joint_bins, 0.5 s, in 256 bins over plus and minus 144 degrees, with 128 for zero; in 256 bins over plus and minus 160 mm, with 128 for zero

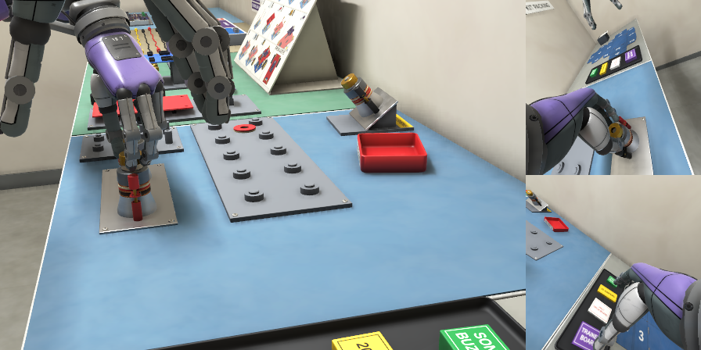R joints 45 118 17 118 107 -67 35, 450 -315 210, 0 0 -100, 100 0 0, 96, tips 15 -12 123, 21 106 124, 4 106 125, -13 107 122. L joints 141 48 -93 121 97 -56 12, 454 35 73, 0 0 -100, -43 90 0, 31, tips 16 -24 124, 24 -70 126, 6 -70 125, -10 -40 66. Torso joints 277. Base. Camera 457 -708 302, 20 92 -34, 97 -22 -4

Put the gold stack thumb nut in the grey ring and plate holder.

128 128 128 128 128 128 128 255 128 128 128 128 128 128 128 128 128 128 128 128 120 118 136 107 152 106 70 82 128 128 128 128 128 128 128 128 128 128 128 128 128 128 128 128
